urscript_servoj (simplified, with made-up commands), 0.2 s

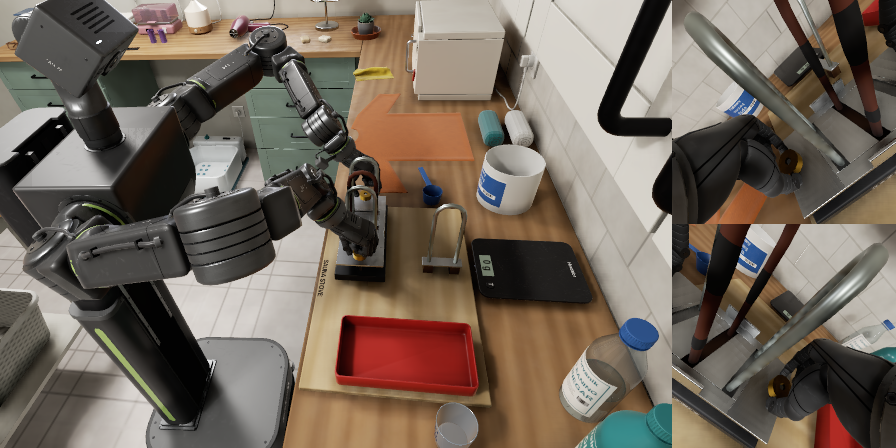R joints 115 17 -120 113 65 -67 108, 495 -10 982, 0 0 -100, 100 -6 0, 18, tips 13 18 104, 13 60 105, 5 37 63, -8 34 56, -18 33 50. L joints 112 54 -119 123 57 -59 76, 507 185 982, 0 0 -100, -100 7 0, 18, tips 13 -18 104, 13 -61 105, 5 -37 62, -8 -34 56, -18 -33 50. Torso joints 718. Base. Camera 511 -586 1601, -8 73 -68, 100 6 -6
right: servoj([2.0129, 0.2899, -2.1005, 1.9785, 1.1287, -1.1652, 1.8902])
right: rq_move(199)
right: set_thumb([0.013, 0.018, 0.104])
right: set_index([0.013, 0.060, 0.105])
right: set_middle([0.005, 0.037, 0.063])
right: set_ring([-0.008, 0.034, 0.056])
right: set_little([-0.018, 0.033, 0.050])
left: servoj([1.9480, 0.9473, -2.0823, 2.1421, 0.9909, -1.0382, 1.3334])
left: rq_move(198)
left: set_thumb([0.013, -0.018, 0.104])
left: set_index([0.013, -0.061, 0.105])
left: set_middle([0.005, -0.037, 0.062])
left: set_ring([-0.008, -0.034, 0.056])
left: set_little([-0.018, -0.033, 0.050])
set_torso([0.718])
set_base([0.000, 0.000, 0.0000])

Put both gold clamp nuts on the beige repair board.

right: servoj([2.0117, 0.3190, -2.1080, 1.9916, 1.1027, -1.1143, 1.8217])
right: rq_move(217)
right: set_thumb([0.013, 0.022, 0.104])
right: set_index([0.013, 0.056, 0.105])
right: set_little([-0.018, 0.033, 0.051])
left: servoj([1.9468, 0.9535, -2.0839, 2.1364, 1.0022, -1.0039, 1.2798])
left: rq_move(215)
left: set_thumb([0.013, -0.022, 0.104])
left: set_index([0.013, -0.057, 0.105])
left: set_middle([0.005, -0.037, 0.063])
left: set_ring([-0.008, -0.034, 0.055])
left: set_little([-0.018, -0.033, 0.051])
